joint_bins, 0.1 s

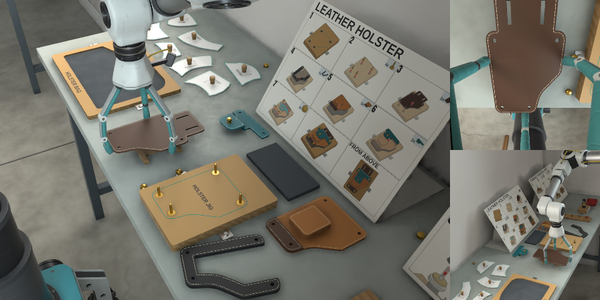R joints 86 15 -119 102 -102 62 29, 367 30 45, 0 0 -100, -47 -88 0, 137, tips 0 -74 199, 66 39 200, -64 38 200. Torso joints 408. Base. Camera 133 -782 704, 36 67 -64, 88 -47 0

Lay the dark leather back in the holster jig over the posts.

129 129 128 129 128 128 128 178 128 128 128 128 128 128 128 128 128 128 128 128 128
